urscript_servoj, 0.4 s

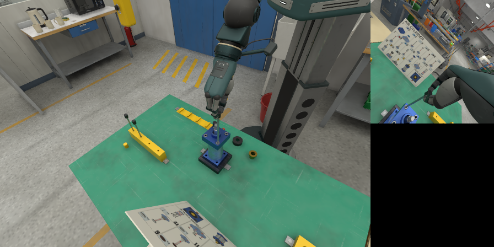R joints -49 48 101 -6 0, 443 471 309, 0 0 -100, 65 76 0, 2, tips 15 35 124, 16 60 126, 7 45 63. Torso joints 937. Base. Camera 514 822 645, 5 -69 -72, -99 4 -11
servoj([-0.8634, 0.8330, 1.7613, -0.0995, 0.0000])
rq_move(249)
set_thumb([0.015, 0.035, 0.124])
set_index([0.016, 0.060, 0.126])
set_middle([0.007, 0.045, 0.063])
set_torso([0.937])
set_base([0.000, 0.000, 0.0000])

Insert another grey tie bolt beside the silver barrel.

servoj([-0.8612, 0.8487, 1.7684, -0.1218, -0.0018])
rq_move(255)
set_thumb([0.016, 0.043, 0.122])
set_index([0.017, 0.052, 0.123])
set_middle([0.006, 0.045, 0.063])
set_base([0.000, 0.000, 0.0004])
